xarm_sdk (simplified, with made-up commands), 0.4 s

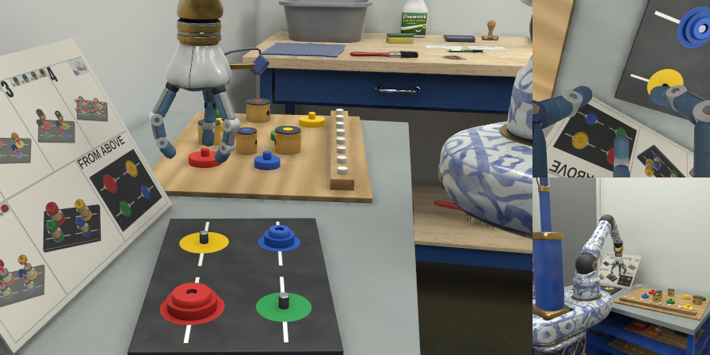R 581 182 126, 3 -1 -100, 0 100 -1, 69, tips 0 -43 146, 36 21 146, -37 21 146. Base. Camera 318 1038 399, 18 -92 -34, -98 -19 0
arm.set_servo_cartesian([581.4, 181.6, 126.1, -179.6, 1.9, -179.9])
arm.set_gripper_position(411)
arm.move_thumb(0.0, -42.6, 146.4)
arm.move_index(36.5, 21.2, 146.1)
arm.move_middle(-36.6, 21.4, 146.5)
base.move(0.0, 0.0, 0.0)

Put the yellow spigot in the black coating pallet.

arm.set_servo_cartesian([610.8, 59.4, 114.7, -179.3, 1.7, -179.9])
arm.set_gripper_position(414)
arm.move_thumb(0.0, -42.9, 146.4)
arm.move_index(37.3, 21.2, 146.1)
arm.move_middle(-36.7, 21.4, 146.5)
base.move(0.1, 0.0, 0.0)
